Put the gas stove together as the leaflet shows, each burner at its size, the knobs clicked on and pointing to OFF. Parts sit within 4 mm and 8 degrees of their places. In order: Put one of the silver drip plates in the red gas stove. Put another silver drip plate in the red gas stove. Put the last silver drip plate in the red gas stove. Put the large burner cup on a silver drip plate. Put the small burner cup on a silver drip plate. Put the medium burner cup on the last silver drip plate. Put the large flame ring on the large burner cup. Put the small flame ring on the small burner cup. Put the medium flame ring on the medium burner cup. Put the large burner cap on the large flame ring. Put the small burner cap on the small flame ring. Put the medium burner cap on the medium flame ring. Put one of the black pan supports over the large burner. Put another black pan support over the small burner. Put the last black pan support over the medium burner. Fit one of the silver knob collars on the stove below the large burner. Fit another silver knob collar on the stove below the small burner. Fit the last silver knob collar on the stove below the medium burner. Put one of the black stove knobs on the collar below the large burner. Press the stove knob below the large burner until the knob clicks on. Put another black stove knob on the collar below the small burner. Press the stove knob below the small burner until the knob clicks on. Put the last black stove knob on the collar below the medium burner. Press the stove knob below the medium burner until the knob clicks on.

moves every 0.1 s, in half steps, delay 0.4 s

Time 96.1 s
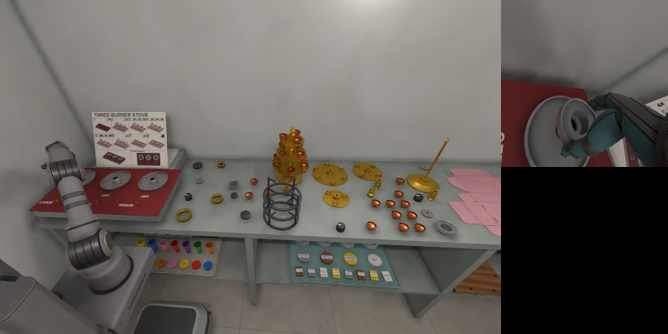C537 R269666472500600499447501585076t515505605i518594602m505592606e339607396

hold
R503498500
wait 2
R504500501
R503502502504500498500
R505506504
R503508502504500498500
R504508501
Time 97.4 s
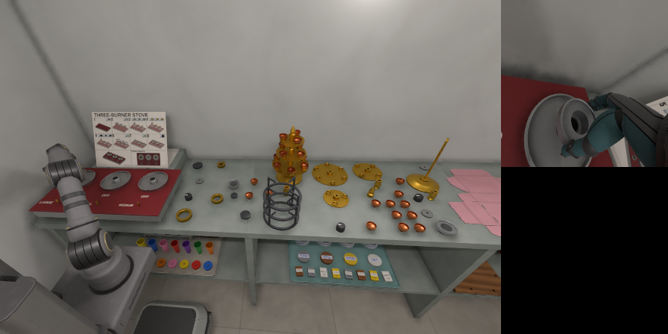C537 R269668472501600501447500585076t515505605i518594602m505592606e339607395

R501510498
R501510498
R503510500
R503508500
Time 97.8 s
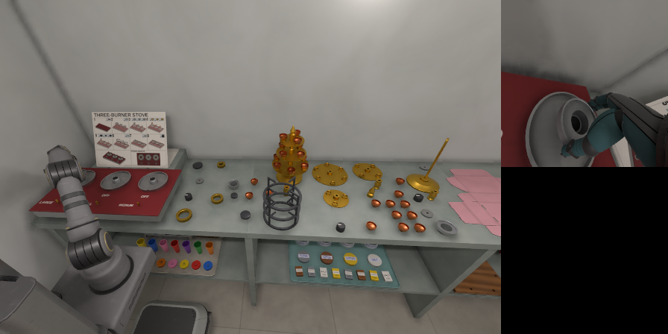C537 R269670473501600501447499585076t515505605i518595602m505592606e338607396

R503506500
hold
R502502501
hold
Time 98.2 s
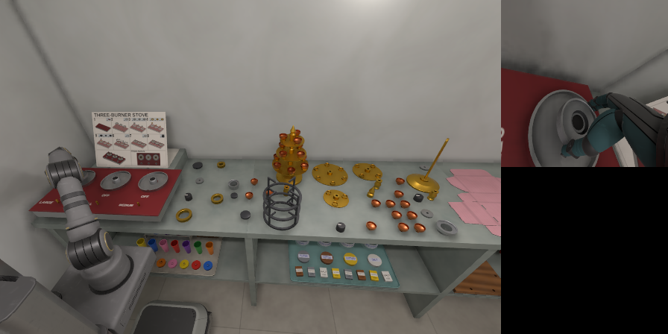C537 R269673472501600501447500585076t515505605i518595602m505592606e338608396

hold
hold
R503500500t502510500i499495502m499498500
Rt501503500i500498501m500499500
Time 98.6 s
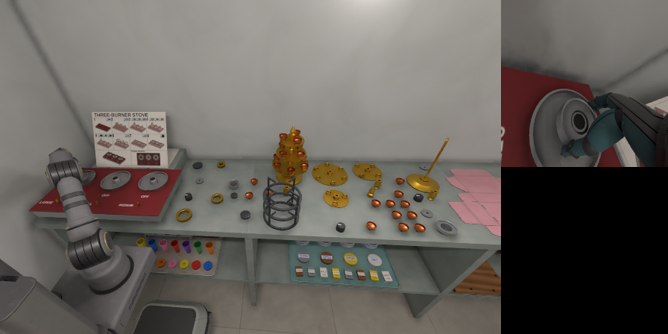C537 R269674472501600501447499585076t515505605i518594602m505592606e338608396

Rt500499500i500501500m500501500
Ri500501499m501501499
R503496500t499498500i500501499m501502499
R503494500t500498499i500501498m501503498
R503486500t499496499i500505496m500505497
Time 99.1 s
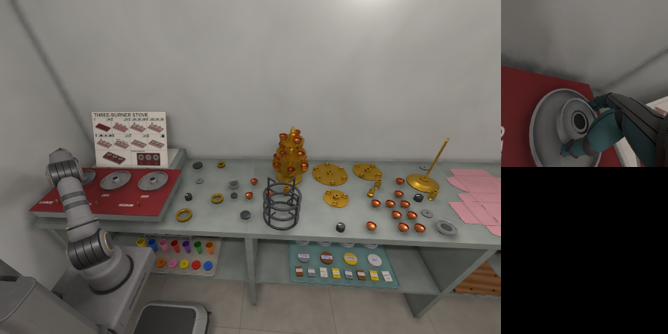C537 R269674473501600501447499585077t516504605i518596601m504593605e338608396

R506476499t498493498i500511490m499509493
R516466499t498486498i500518483m499513490
R533462500t498481495i500512489m499513489
R566466500500504500500t499481492i500506495
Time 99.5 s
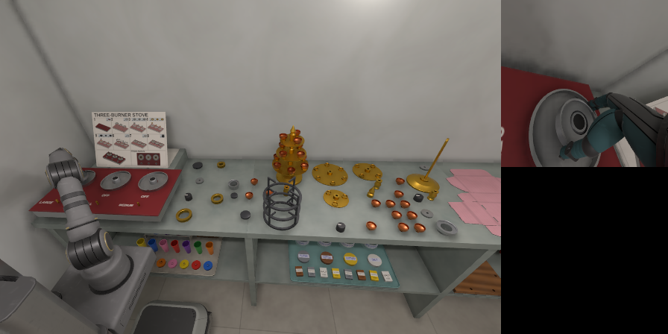C537 R269673473501600501447499585081t516501605i518596601m505596604e338608396

R597474499500506500500t499488493
R620484499500510500500e566454470
R630492499498514499500i500499501
R631498500498518499500
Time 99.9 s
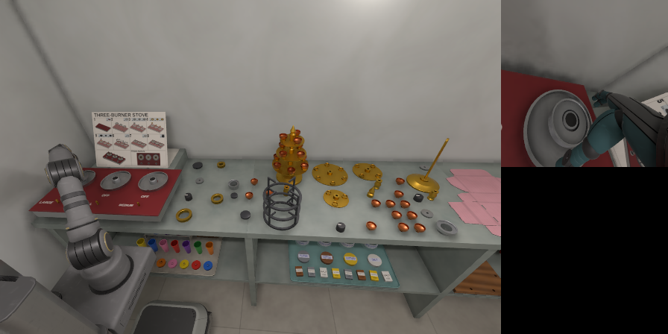C537 R273668472501600502447499585081t514486602i518611588m504609594e340606395

R631502500497522500500m500499500
R631504500499524502500m500498501
R630506499500526500500m500497502
R630508499498526499500i500498501m500496503
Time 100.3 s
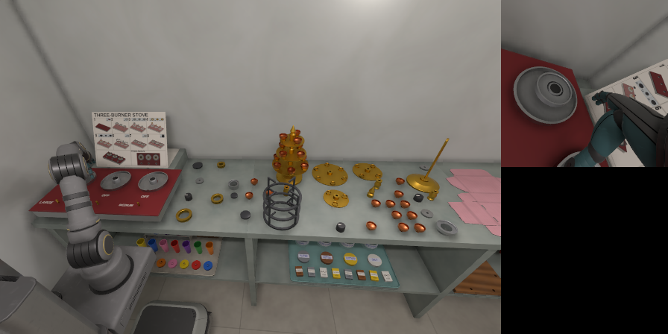C537 R293665472501600501453499588081t513477596i518610590m504611591e351598390

R630510499498526499500i500497503m500496504
R630510499500526500500i500496504m500495504
R630510499500526500500i500495504m500495504
R630508499500526500500i500495504
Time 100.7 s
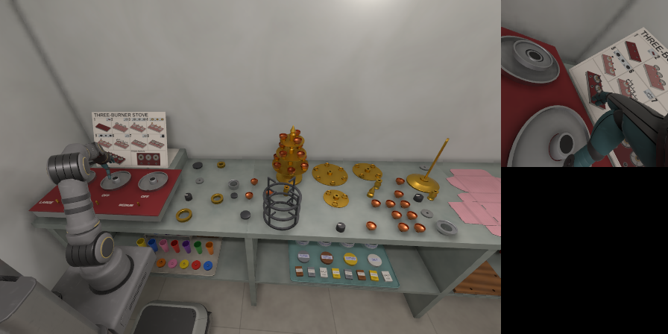C537 R316666472501600501466499594081t513477596i518610590m504609592e358592382

R628508500498526499500i500495503
R628508500498526499500
R630510499500528500500
R630510499500526500500
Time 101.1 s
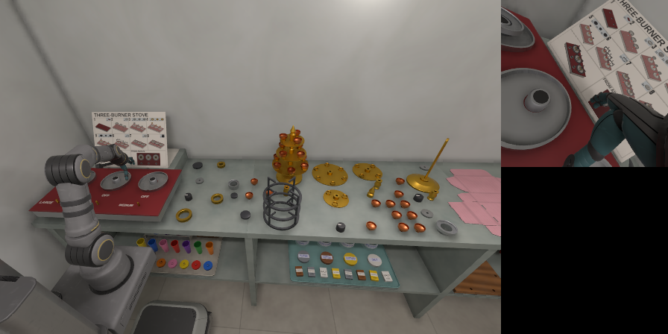C537 R340668472501600501482499598081t513477596i518605594m504603597e363590377

R630510499500526500500
R628510500500526500500
R628508500500526500500
R630508499500526500500
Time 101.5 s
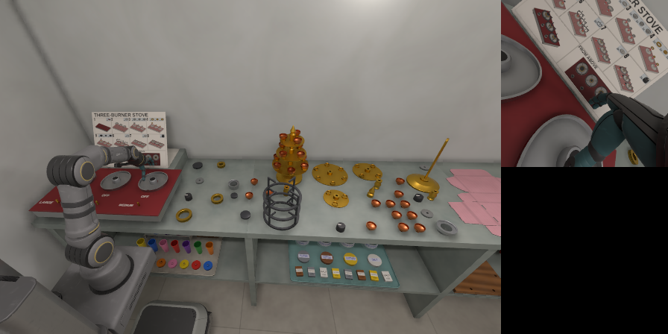C537 R363670472501600500499500600081t513477596i518602596m504602598e366589375

R630510499500526500500
R630510499500528500500
R628510500500526500500
R627510499500526500500
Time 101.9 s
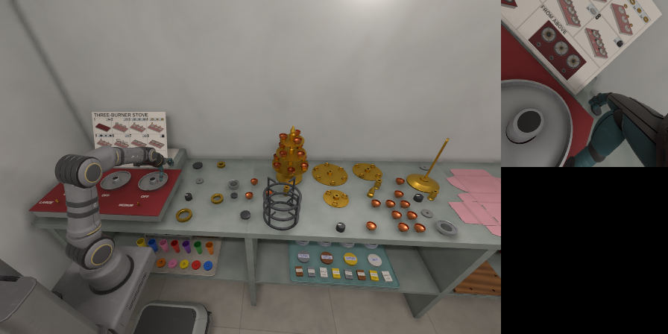C537 R386671472500600500515500599081t513477596i518602596m504602598e371590376

R628510498500526500500
R630510499500526500500
R628512500500526500500
R628514500501526498500
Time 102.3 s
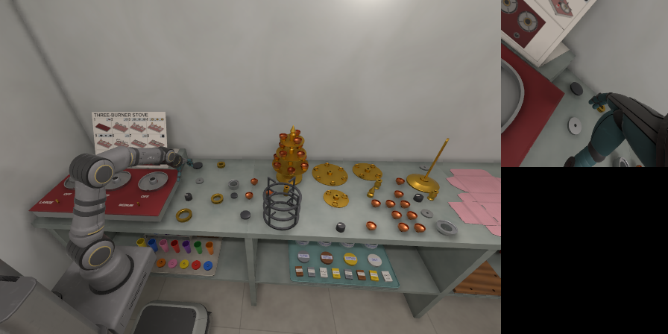C537 R409673472500600500531500595081t513477596i518602596m504602598e377593380

R627516499501524498500
R627520499501518498500
R625524498500514500500
R611530497500510500500
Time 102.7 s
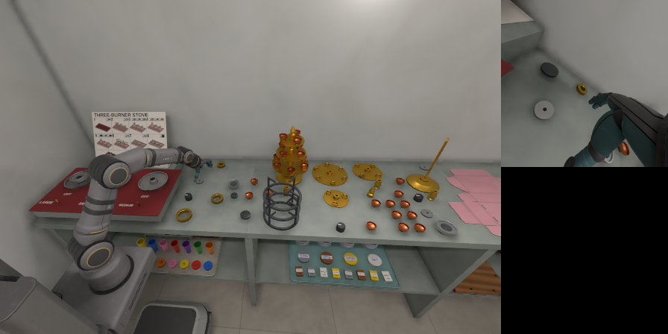C537 R435676472499600500548501588081t513477596i518602596m504602598e387599386

R592532498501508498500
R566532500
R542530502
R520522500
